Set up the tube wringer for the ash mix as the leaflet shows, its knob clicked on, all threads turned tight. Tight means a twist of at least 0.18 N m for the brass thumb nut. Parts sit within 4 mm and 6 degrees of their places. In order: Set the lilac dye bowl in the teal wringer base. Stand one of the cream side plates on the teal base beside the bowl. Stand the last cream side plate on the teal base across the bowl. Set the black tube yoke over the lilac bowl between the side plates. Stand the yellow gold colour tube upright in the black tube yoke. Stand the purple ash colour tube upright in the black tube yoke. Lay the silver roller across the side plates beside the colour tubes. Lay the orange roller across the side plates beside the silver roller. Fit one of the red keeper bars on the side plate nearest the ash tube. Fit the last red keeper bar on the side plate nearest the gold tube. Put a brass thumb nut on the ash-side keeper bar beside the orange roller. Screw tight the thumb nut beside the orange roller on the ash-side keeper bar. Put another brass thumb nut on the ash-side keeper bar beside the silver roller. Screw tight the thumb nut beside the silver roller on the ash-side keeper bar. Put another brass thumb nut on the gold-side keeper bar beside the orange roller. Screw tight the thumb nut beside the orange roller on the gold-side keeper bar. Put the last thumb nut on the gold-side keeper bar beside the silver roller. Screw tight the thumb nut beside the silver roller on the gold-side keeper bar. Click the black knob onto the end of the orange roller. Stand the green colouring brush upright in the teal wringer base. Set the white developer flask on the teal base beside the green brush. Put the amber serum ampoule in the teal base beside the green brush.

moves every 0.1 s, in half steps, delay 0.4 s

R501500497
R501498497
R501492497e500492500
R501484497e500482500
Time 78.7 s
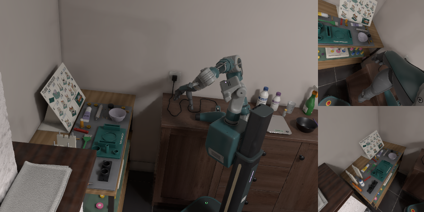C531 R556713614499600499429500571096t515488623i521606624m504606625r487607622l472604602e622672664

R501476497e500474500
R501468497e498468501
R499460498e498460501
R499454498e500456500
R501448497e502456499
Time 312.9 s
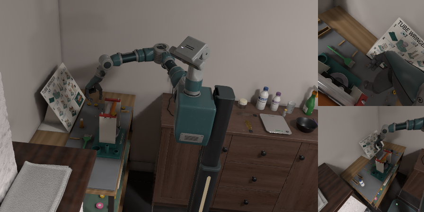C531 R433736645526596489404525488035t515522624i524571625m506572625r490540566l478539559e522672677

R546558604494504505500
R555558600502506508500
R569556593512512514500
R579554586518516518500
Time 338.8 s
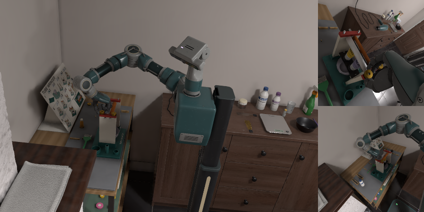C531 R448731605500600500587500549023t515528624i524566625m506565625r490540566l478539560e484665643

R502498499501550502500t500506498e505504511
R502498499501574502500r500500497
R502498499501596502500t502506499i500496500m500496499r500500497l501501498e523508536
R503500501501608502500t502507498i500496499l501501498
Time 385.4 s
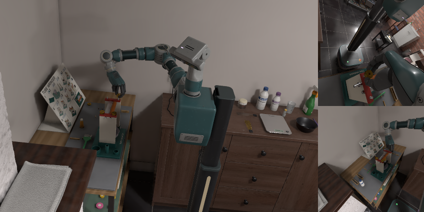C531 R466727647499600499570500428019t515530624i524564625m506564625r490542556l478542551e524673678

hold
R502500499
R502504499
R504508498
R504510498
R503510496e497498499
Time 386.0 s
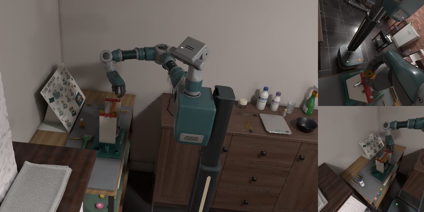C531 R465727647499600499570500428019t515530624i524564625m506564625r490542556l478542551e524673677

R501510497e495498498
R501510497e497500499
R504508498
hold
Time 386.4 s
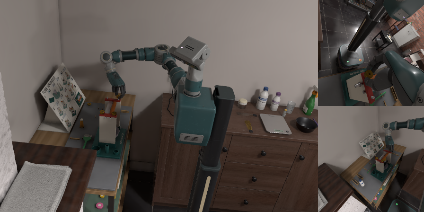C531 R465728647499600499570500428019t515530624i524564625m506564625r490542556l478542551e524673678

hold
hold
R502498499502516499500
R502498499504536498500
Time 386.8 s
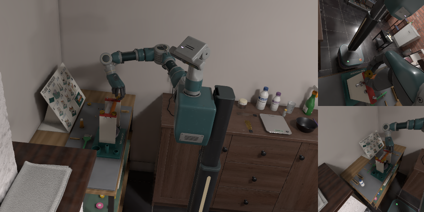C531 R465731647499600499570500428019t515531624i524564625m506564625r490542556l478542551e524673677

R504498498504566498500t503512497m500495499r500501500
R504498498503592501500
R504498500501604502500
R504498498501606502500
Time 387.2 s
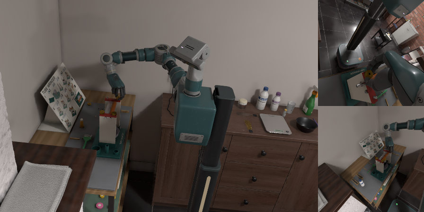C531 R465731647500600500564500423018t515531624i524564625m506564625r490542556l478542551e524673678

R505500497501608502500
R504500496501608502500
R504500496501606502500e590540501
R504500496501604502500
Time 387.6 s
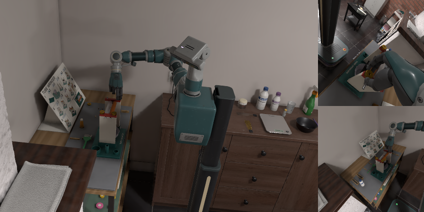C531 R466730647500600501505501400019t515531624i524564625m507565625r490543556l478542551e538677682

R503500496503600501500e559534493
R503500496503596501500
R502500495503594501500
R504500494503592501500
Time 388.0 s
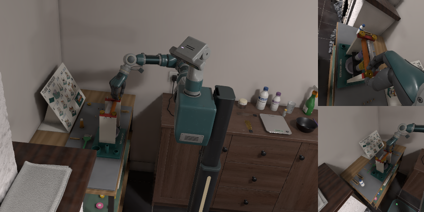C531 R466731647501600500434500425019t515531624i524564625m507565625r490543556l478542551e557685684

R502500495503594501500
R500500496501596502500
R500500496501598502500
R500500496503602501500
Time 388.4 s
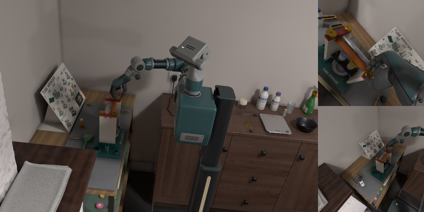C531 R466731647501600500401501484018t515531624i524564625m507565626r490543556l478542551e565689683

R500500496502606499500
R500500496502608499500e381446482
R499500498502610499500
R499498498504610498500
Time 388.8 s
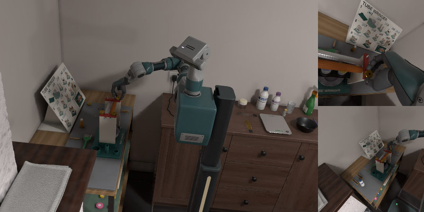C531 R466731646500600499414500551018t516531624i524564625m507565626r490543556l478542551e557685684

R501500497502608499500
R501500497502608499500e424470465
R501500497502598499500t504512496m499494497e440458465
R499498498502562499500
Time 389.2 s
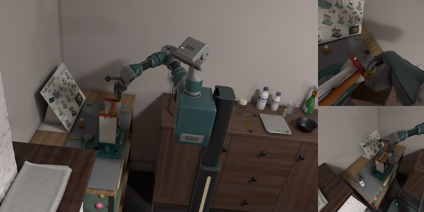C531 R466731646499600499474500596018t515531624i524564625m507565625r490543556l478542551e533675681

R502498499499524498500
hold
hold
hold
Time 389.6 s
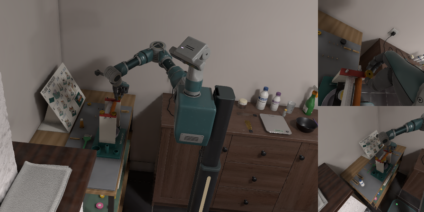C531 R465731646499600501543500590018t516531624i524564625m506564625r490543556l478542551e517668674

R500498496500496500500t502510498m500496499
R501496497500490500500t501504499i500498499m500498499
R503496496500476500500t500499500i500501500m500501500
R503498496500456500500t500499500i500501500e524498512
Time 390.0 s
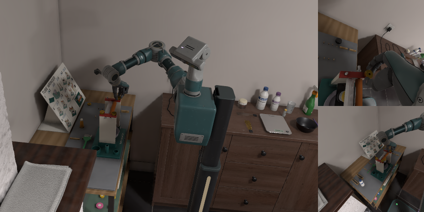C531 R466731646500600500547500588018t516531624i524564625m506564625r490543556l478542551e516667673

R504498498500428500500t500499500i500502500m500502500
R504498498499404498500t500498500i500502500m500502500
R505500497499392498500t500497500i500502500m500503500
R505500497497388499500t500498500m500502500
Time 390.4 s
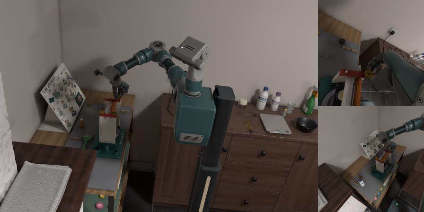C531 R466731646500600500536500593021t517529624i524566625m506565625r490543556l478542551e516667673

R504500498498388501500t499498500i500501500r500498503l500499503
R504498498498388501500r500497504
R504498498500390500500t499498500i500501500r500498507l501498506
R502498499498394501500l501499503
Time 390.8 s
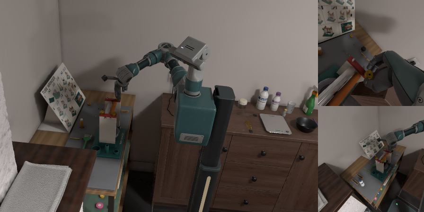C531 R466731646501600500468500595026t516527624i524568625m506568625r490543556l478542551e529671679

R501500502498398501500m501501500r500500504l500500503
R501500502497404499500l500500502
R500500500497406499500r500500502
R500498500496408500500
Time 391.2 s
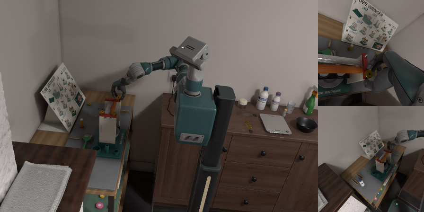C531 R466731646501600500414501551028t516525624i524568625m506569625r490540561l478540554e553683684

R500498500496406502500l501500501
R500498500498402501500
R499498498500400500500
R499498498499394498500l500499501
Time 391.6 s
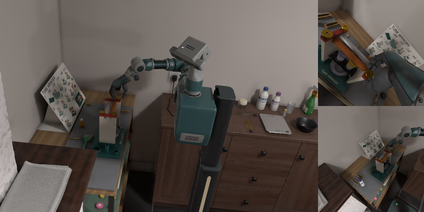C531 R466731647501600501403501475030t515524624i524569625m507569625r490540565l478540558e565689683

R501500497497390499500
R501498497497388499500e402454489
R500498496498388501500
R498496496498388501500
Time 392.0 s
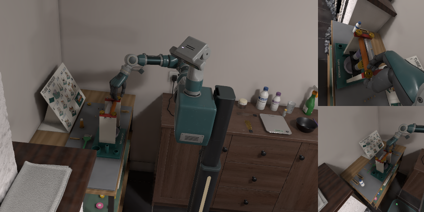C531 R466730647500600501435501424030t515524624i524569625m507570625r490540566l479540559e558686684

R503500496499388498500
R501500497499388498500e411472466
R501500497500388500500
R500498496500388500500e433472464
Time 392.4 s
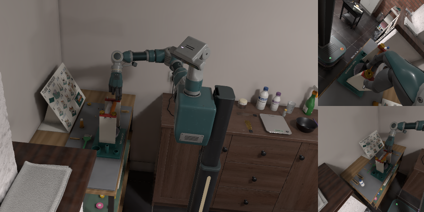C531 R465730647500600500518500402030t515524624i524569625m507570625r490540566l478539560e539677682

R503500496502388499500
R503498496502388499500
R503498496499394498500e473488482
R503498496499430498500
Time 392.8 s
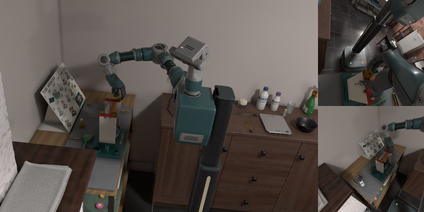C531 R465731647500600499584500445030t515524624i524569625m507570625r490540566l478539560e521671676

R503498496500472500500
hold
hold
Rt500505500i500496500m500495500
